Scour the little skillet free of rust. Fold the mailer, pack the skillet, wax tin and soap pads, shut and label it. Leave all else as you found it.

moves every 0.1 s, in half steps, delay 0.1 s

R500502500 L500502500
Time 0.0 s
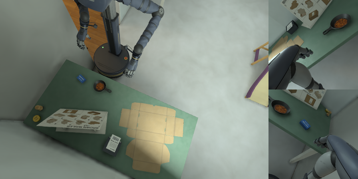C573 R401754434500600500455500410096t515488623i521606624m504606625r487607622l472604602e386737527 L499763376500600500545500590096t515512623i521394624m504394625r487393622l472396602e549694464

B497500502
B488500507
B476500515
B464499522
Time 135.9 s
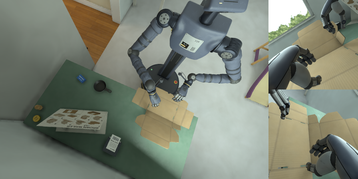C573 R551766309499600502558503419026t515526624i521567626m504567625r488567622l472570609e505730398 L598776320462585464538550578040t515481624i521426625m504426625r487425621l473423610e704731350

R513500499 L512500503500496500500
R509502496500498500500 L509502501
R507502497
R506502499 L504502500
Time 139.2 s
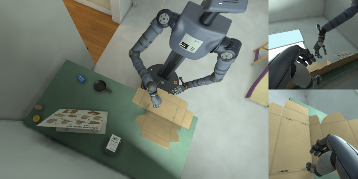C573 R554768308498600502559503420026t515526624i521567626m504567625r488567622l472570609e507731397 L603799339414516451513599508040t515481624i521426625m504426625r487425621l473423610e681747358

R500528500 L497502493
R501554498 L497502489
R503566499 L497502486
R501564498 L497504486
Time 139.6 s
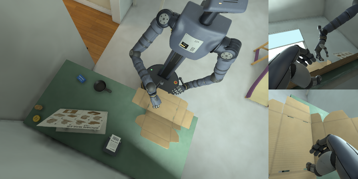C573 R554775308499600503559503420026t515526624i521567626m504567625r488567622l472570609e508732397 L603798338414516451513599508040t515481624i521426625m504426625r487425621l473423610e681747357

R501564498 L496504488
R501560498 L496502488
R503550499 L490502478
R500538500 L487502468
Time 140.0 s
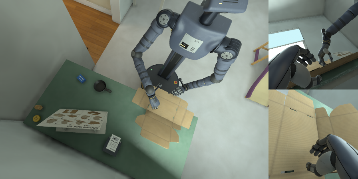C573 R554789308499600503559503420026t515526624i521567626m504567625r488567622l472570609e512735398 L602798335414516451514599508040t515481624i521426625m504426625r487425621l473423610e681747356

R500532500 L482502465
R500530500 L483504466
R500520500 L489504479
L497504493
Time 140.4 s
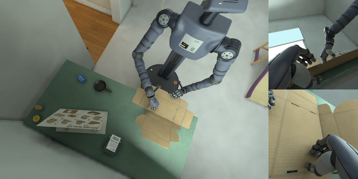C573 R555795307499600502559503420025t515526624i521566625m504567625r488567622l472570609e514737399 L599798327414515451513599508040t515481624i521426625m504426625r487425621l473423610e678747353

hold
Ri500502500
Lt500496500i500503500m500504500r500504500l500502500
R499508502i500503500 Li500504500m500505500r500505500l500503500
R499510502 L500502500t499496500i500504500l500503500
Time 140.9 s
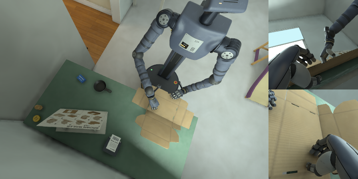C573 R555795307499600502559502420025t515526624i521566625m504567625r488567622l472570609e514737398 L599798327414516451513599508039t516481624i521426625m504426625r487426621l473423610e677747352

Lt499496500i500504500m500505500r500505500l499503500
R498512503 Li500504500m500505500r500505500l499504500
R498514503i500504501m501500501 Lt500497500i500504500r500505500
R498516503 Lt500496500i500504500m500505500r500505500l500505500
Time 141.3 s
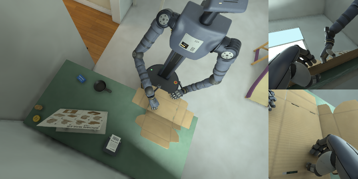C573 R555795307499600502559502420025t515526624i521566625m504567625r488567622l472570609e514737399 L599798327414516451513599508028t515476624i521432625m504433625r487433621l472427610e677747352

R499518502 Lt500496500i500504500m500505500r500505500l500505500
R498520503i500504502m500501501 Lt500496500i500504500m500505500r500505500l500506500
Rt499500500i500505502 Lt500496500i500504500m500505500r500505500l500506500
R498522503 L499502497503500499500t500496500i500504500m500505500r500505500l500506500
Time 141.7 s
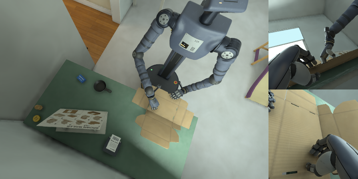C573 R555795307499600501559502420025t515526624i521566625m504566625r488567622l472570609e514737398 L599798327414515451513599508018t515471624i521437625m504439625r487439621l472433610e677747352

Rm500502501 L498496496514500492500t500496500i500504500m500505500r500505500l500506500
Rt499501500i501507502 L499488494527500486500t500496500i500504500m500505500r500505500l500506500
Rm500503501 L500482493534500483500t500496500i500505500m500505500r500505500l500506500
Ri501508502 L498482492534500483500t500501500i500505500m500505500r500504500l500506500
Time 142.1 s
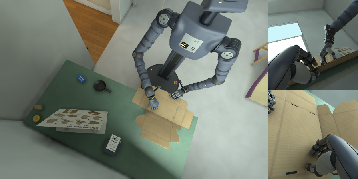C573 R555795307499600501559501420025t515526624i521565625m504566625r488567622l472570609e514737398 L598797327415525453518597518009t515467624i521441625m504445625r487445622l472441610e684744351

R497522505 L496482491534500483500i500505500
Ri500509502 L495482490536500484500t500499499i500505500
Rt499501500m500503501 L495482490534500483500t501490498i500502499m500501499r500503500l500504500
Ri500510502 L496482488534500483500t502478494i500506497m500503498r500503500
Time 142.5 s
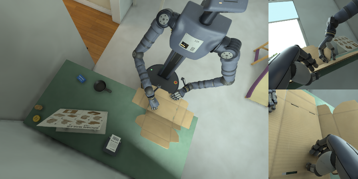C573 R555795307500600501559501419025t515526625i521565625m504567625r488567622l472570609e514737398 L598794326420546463530586542008t515471625i521447626m504450625r487449622l472446610e696736347

Rm499503501 L494482487534500483500t504465486i499512493m500506496
Ri501510501 L493484484534500483500t506460480i499515492m501509495r501506497
Ri501510501 L492486483534500483500t506463481r502508496
Rt499500499i501510501 L492486483536500484500m501510495l500501499
